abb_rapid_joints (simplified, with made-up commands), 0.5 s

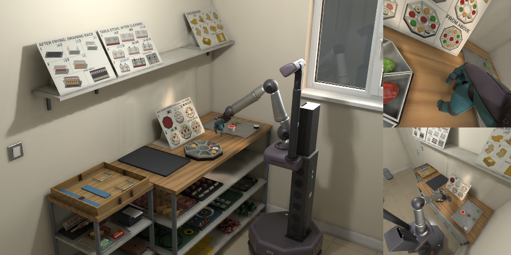R joints -29 20 -14 108 -40 28 72, 548 89 78, 0 1 -100, 92 -39 0, 29, tips 15 16 124, 15 77 125, 6 44 74, -10 40 66, -22 40 59. Torso joints 608. Base. Camera -1119 2803 1406, 53 -76 -37, -82 -57 0
MoveAbsJ [-28.8,20.3,-13.7,108.3,-40.2,28.3,72.3], v10, fine, tool0;
g_MoveTo 28.8;
Set_thumb [15.1,16.4,124.0];
Set_index [15.0,76.8,125.1];
Set_middle [6.5,43.5,73.9];
Set_ring [-9.8,40.2,65.9];
Set_little [-21.5,39.6,58.8];
Set_torso [608.1];
Set_base [0.0,0.0,0.0];

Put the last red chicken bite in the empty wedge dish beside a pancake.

MoveAbsJ [4.7,22.6,-3.2,104.4,-24.6,18.4,35.6], v400, fine, tool0;
g_MoveTo 28.6;
Set_thumb [15.2,16.1,124.0];
Set_middle [6.5,43.5,73.7];
Set_ring [-9.8,40.1,65.4];
Set_little [-20.9,39.1,59.2];
Set_base [-0.1,0.1,0.0];
